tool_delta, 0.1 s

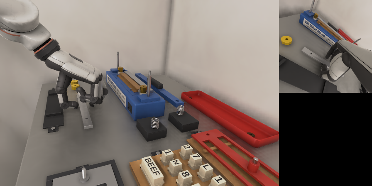R -165 265 504, -1 100 -1, 92 1 39, 16, tips 24 40 154, 24 94 157, 9 61 105, -14 57 94, -30 55 85. Base. Camera 266, 2 38 93, 100 -5 0

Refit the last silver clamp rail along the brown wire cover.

R500500507500500500500t500500500i500500500m500500500r500500499l500500500 B500500500
